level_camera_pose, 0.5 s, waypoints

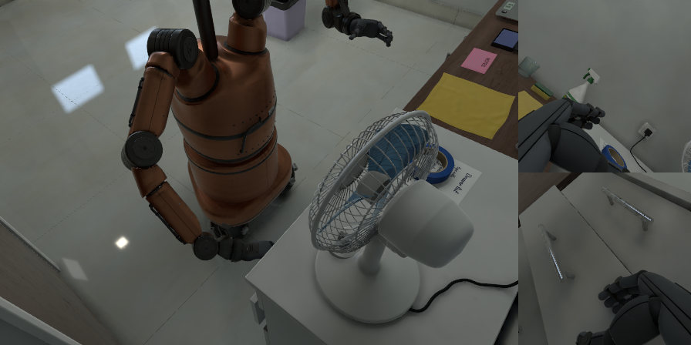R -20 1008 485, 52 85 1, 85 -52 -1, 45, tips 13 10 104, 17 68 105, 3 68 105, -11 68 103. L 269 601 942, -20 -13 -97, -98 7 19, 81, tips 13 10 103, 18 -89 104, 3 -89 105, -11 -90 102. Camera 1094, -5 78 62, 100 7 0
R495752371552585501585448499045t500500500i500500500m500500500r500500500 L567650485480487403402507519081t500500500i500500500m500500500r500500500

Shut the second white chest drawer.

R500752367552585500585448499045i500501500m500500501r499504499 L567650486
